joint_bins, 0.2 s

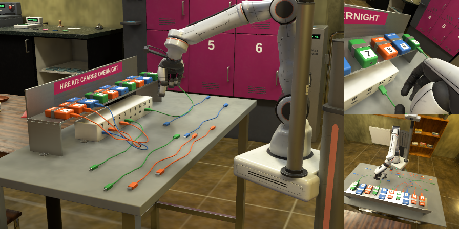R joints -29 1 112 -58 60 80, 591 177 923, 12 13 -98, 76 -65 1, 10, tips 24 44 154, 25 89 156, 9 62 105, -14 58 93, -30 55 84. Torso joints 360. Base. Camera -864 1466 1401, 70 -66 -28, -68 -73 0

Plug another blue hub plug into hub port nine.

139 107 143 164 92 69 19 128 128 128 128 128 128 128 128 128 128 128 128 128 128 128 128 128 128 128
